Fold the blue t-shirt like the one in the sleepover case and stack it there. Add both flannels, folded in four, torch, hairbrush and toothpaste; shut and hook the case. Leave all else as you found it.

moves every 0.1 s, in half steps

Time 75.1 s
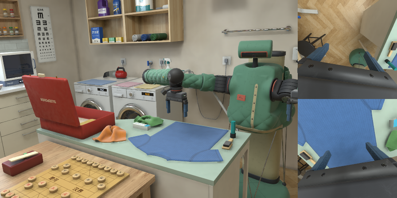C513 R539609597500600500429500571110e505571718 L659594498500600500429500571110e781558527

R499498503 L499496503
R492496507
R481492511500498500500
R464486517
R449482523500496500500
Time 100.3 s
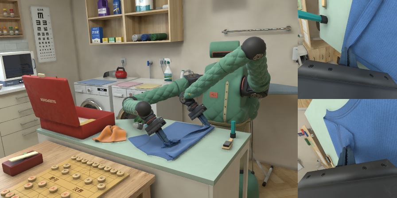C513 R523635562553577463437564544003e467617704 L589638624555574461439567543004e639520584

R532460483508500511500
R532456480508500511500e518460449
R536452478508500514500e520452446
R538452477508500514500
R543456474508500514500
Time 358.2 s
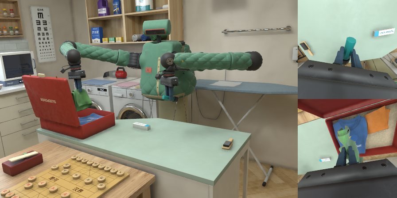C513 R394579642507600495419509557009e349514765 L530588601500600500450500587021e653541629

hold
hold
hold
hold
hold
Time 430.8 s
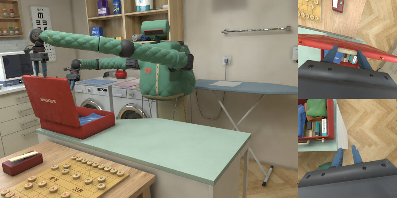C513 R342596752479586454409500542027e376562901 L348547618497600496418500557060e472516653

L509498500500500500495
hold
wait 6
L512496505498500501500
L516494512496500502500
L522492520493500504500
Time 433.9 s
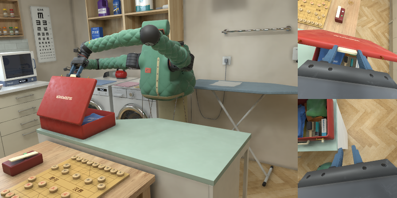C513 R342596752479586454409500542027e376561901 L380557664464577448418500557060e510498629

L508502502
hold
hold
L506502503500502500500e489502506
L509506509498502501500
L513512516496502502500
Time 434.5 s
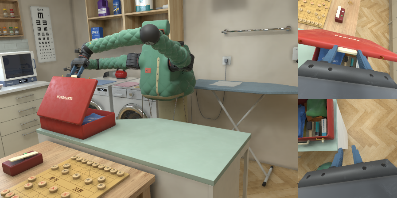C513 R343596752479586454409500542027e376561901 L381558666463576447418500557060e510497630

L516516521494502506500
L521522525492502507500
L524528530490502508500
L527536533487502509500
L529542537485502510500e474506512
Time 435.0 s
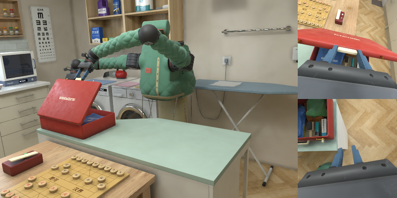C513 R342596752479586454409500542027e376561901 L386564672458569441418500557060e508497631

L529546537485502510500e471508514
L529548537485502510500e466514516
L527550533485502510500e463520516
L526552531485502510500e459522518
L524552528486502512500e456524520
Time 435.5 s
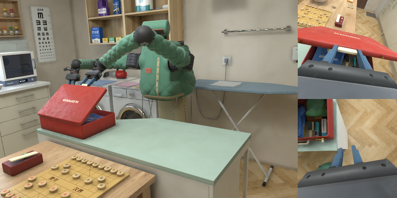C513 R342596753479586454409500542027e375561901 L393577682452554431418500558060e501498635

L524556528484500513500e453528519
L522558524483500511500e447532524
L519558522485500510500e449534523
L518558520485500510500e446536527
L517560518483500511500e445540528
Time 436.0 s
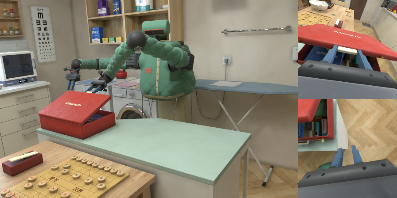C513 R343596752479586454409500542027e375561901 L397592689446538425418499558060e489505640

L515560515483500511500e446542530
L514560513485500510500e447544532
L512556509485500510500
L510548506487500509500
L506540503489500506500
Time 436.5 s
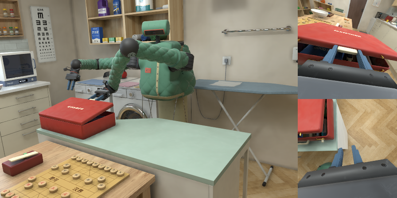C513 R342596753479586454409500542027e375561901 L399605692444524421418500558060e478515647

L505534502491500505500e470530521
L504524500494500506500e477522517
L504516500e483516514
L504508498498500501500e491510505
hold
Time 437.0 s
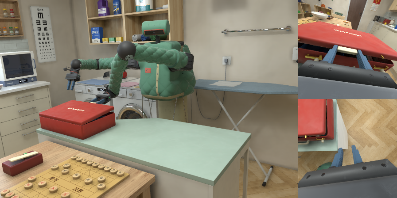C513 R342596752479586454409500542027e375561901 L400612692443518420419500558060e473519651

hold
hold
L502498499
L500500500498498501500
L500502500
L499504498498500501500
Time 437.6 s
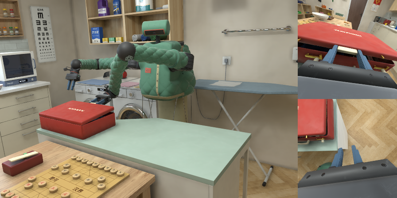C513 R343596752479586454409500542027e375561901 L400612692444517419418500557060e472520651

L502496499500500500500
hold
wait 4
L499496498
L499498498
L499500498
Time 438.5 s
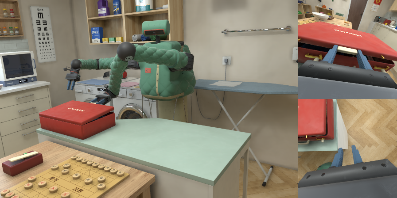C513 R343596752479586454409500542027e375561901 L400612692444517419418500557060e472520651

L499502498
L499504498
L499504498
L499504498
L499504498
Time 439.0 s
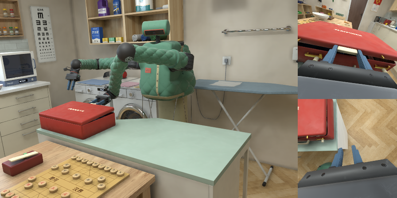C513 R342596752479586454409500542027e375561901 L400614692444517419418500557060e472521651

L499504498
L499504498
L499504498
L499504498
L500504500
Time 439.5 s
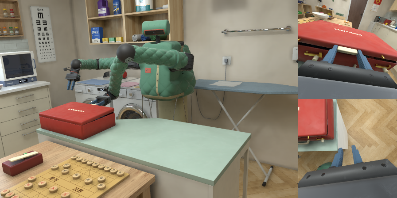C513 R342596752479586454409500542027e375561901 L400615692444517419418500557060e472523651

L500504500
L500504500
L499504498
L499504498
hold
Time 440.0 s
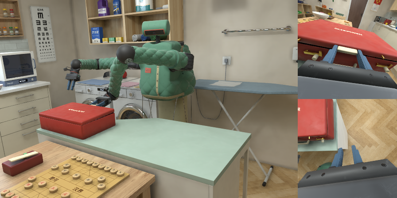C513 R343596752479586454409500542027e375561901 L400616692444517419418500557060e471524651

L500502500
L500504500e494504506
Le493502508
hold
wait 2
L502498499
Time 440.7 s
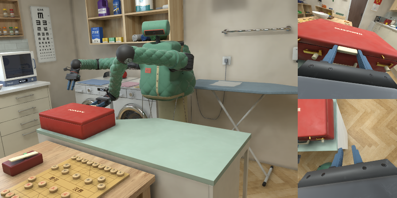C513 R342596752479586454409500542027e375562901 L400617692444517419418500557060e471524652

L502500499
hold
L500500500
L500500500
hold
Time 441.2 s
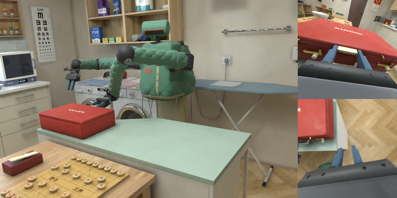C513 R343596752479586454409500542027e375562901 L400618692444516419418500557060e471524652

L502500499
L502500499
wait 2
R508500498496502497506
R511506494493502492500
R516512491489504488500
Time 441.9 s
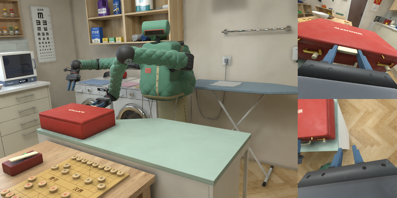C513 R344598752481586452410505543033e376562901 L400618692444516419418500557060e470525652

R521514488486506483500
R528518485481508478500
R532522483478508476500
R532526483477508474500
R532526483477508474500
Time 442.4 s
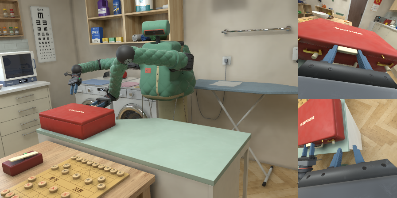C513 R350603748493579439416529546033e379563904 L400618692444516419418500557060e471525652

R531524481477508474500e510516506 L503500501
R531522481477510474500
R532524483476510472500
R533526484477508474500
R532524483477508474500
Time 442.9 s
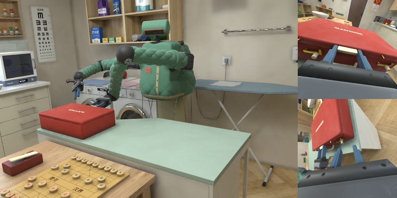C513 R358612742506563423432560543033e383566907 L400618692444516419418500557060e470525652

R531522481477508474500
R531522481477508474500
R530522479476508472500
R530526468477508474500e473492476
R529530457481508478500e452474458
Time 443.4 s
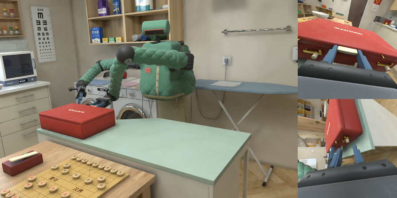C513 R365619735513543411452582532033e382567906 L400618692444516419418500557060e470525652

R523530451488506486500e442470448
R516520455e445474446
R511512462e453480453
R509506475500500500500e466486464
R507500487
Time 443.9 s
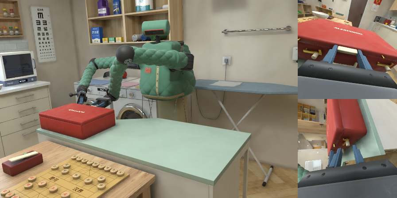C513 R368625726513539409457585530033e370560895 L400618692444516419418500557060e470525652

hold
L501500502
R504494500
hold
R504494495
R505496493
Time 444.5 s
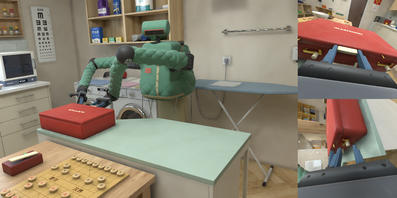C513 R368624725513539409457585530033e368559893 L400618692444516419418500557060e470525652

R506498490
R507498487
R508498482
R510498481
R508498482
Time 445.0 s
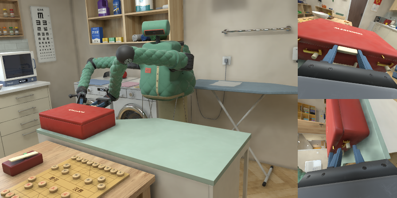C513 R368626722513539409457585530033e365558889 L400618692444516419418500557060e470525652

R507498485
R508496489
R508494493
R507492496
hold
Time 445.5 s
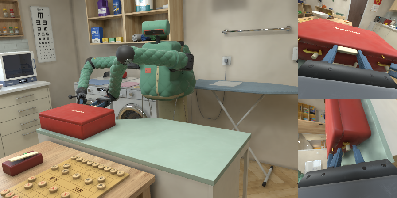C513 R368627719513539409457585530033e362557886 L400618692444516419418500557060e470525652

hold
hold
hold
R508490498
R510488497
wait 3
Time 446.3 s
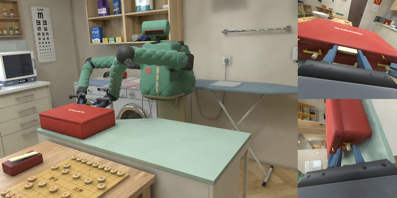C513 R369626718513539409457585530033e362557885 L400618692444516419418500557060e470525652

R509492500500500500497
hold
R506490499
R506490499501500502497
hold
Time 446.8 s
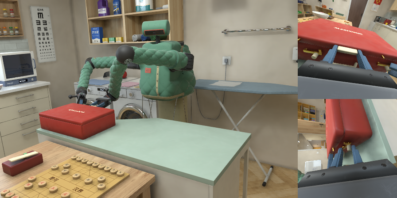C513 R369626718514539409456585530027e362557885 L400618692444516419418500557060e470525652

R507492501500500500497
hold
R507490501500500500497
hold
R508490498501500502497
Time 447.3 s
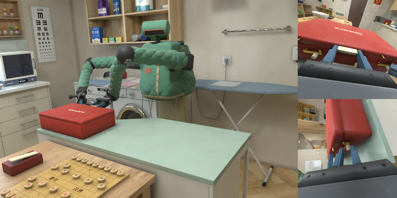C513 R368627719514539409457585530019e362557885 L400618692444516419418500557060e470525652

hold
R508490498502500499497
hold
R509492500500500500497
hold
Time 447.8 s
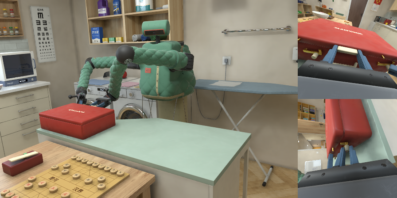C513 R368627718514539409457585530014e362557885 L400618692444516419418500557060e470525652

R509490500500500500497
hold
hold
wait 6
R507490501502502504500
R507492501503502505500
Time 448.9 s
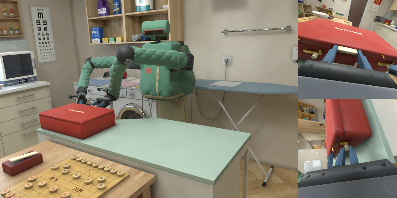C513 R368626719513540409456584530014e362557885 L400618692444516419418500557060e470525652

R508490502506500506500
R510488501507500508500e492486490 Le499506503
R509486500508502511500e492486490
R506484499510502515500e492492490
R505482497512502518500
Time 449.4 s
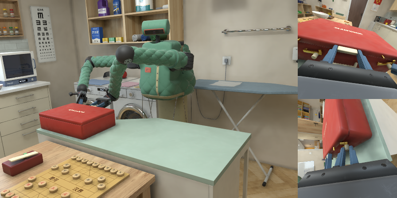C513 R368624719508547412448577537013e362554885 L400618692444516419418500557060e470525652

R507484496513500520500
R509484495512500518497
R507484496514500517500
R509486495514500517500
R509486495512500518500
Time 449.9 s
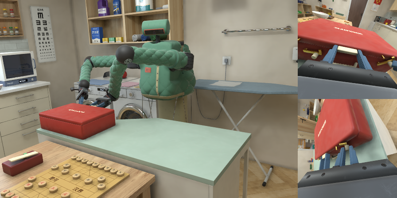C513 R369621718500557418437564545013e361554884 L400618692444516419418500557060e470525652

R509486495512500518500
R511486494512500518500
R512488493512500518497
R513488491512500518500
R513490491513500520497e479504466
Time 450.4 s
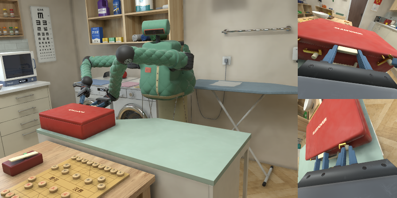C513 R372618717489566426427545552005e358553879 L400618692444516419418500557060e470525652

R511494492511500517500e480504468
R510498490509500513497e484504467
R507500492507500508500e489500476
R504502495e493500488
Re498500492
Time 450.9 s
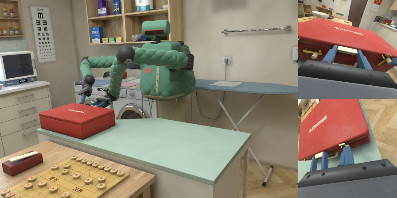C513 R373617716483569430424536554000e355553874 L400618692444516419418500557060e470525652

hold
hold
R503498501500500500500 L503498501500500500500
hold
hold
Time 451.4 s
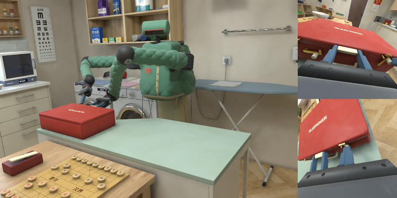C513 R373617716483569430424536554000e355553875 L400618692444516419418500557060e470525652

hold
hold
R504496498500500500525
hold
hold
R503498501
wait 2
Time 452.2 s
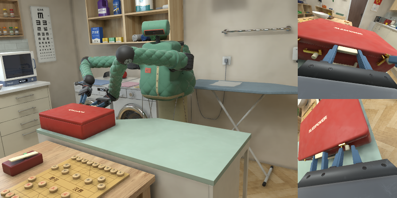C513 R373617716483569430424536554025e355553874 L400618692444516419418500557060e470525652

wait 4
R503498501
R501500502
hold
hold
hold
R504496498
R505496497501500502500
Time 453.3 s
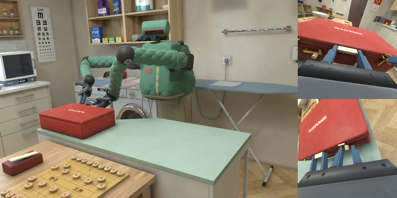C513 R373617716483569430424536554025e355553875 L400618692444516419418500557060e470525652

R504498495
R504500495502498504500
R503502494
R503502494502500504500
R503502496
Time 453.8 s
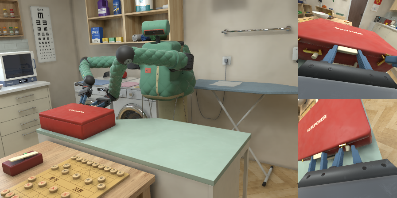C513 R373618714481570431423533554025e354553872 L400618692444516419418500557060e470525652

R504500498501500502500
hold
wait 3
R504496498
R505496497
hold
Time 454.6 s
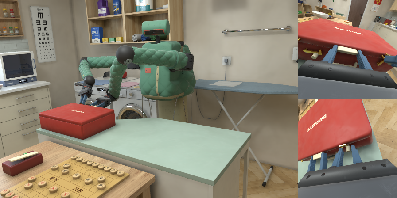C513 R373618714481570431423533554025e353554871 L400618692444516419418500557060e470525652

R506498499
R508496498
R508496498
R505496497
R505498497
